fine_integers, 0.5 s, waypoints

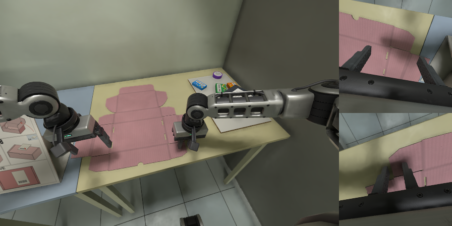R 385 -121 17, 0 11 -99, -1 99 11, 29. L 384 192 101, 1 -10 -99, 0 99 -10, 100. Base. Head -10 47. Camera 118 -14 503, 67 -12 -73, -18 -98 0
38523,-12109,1713,-141,31343,1675,2900,38375,19232,10138,-56,31246,-1631,10000,0,0,0,-1769,8208

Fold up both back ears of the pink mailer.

38553,-12112,1254,-145,31351,1684,2900,38225,19309,1764,-198,31309,-1664,10000,-15,0,0,-1781,8204
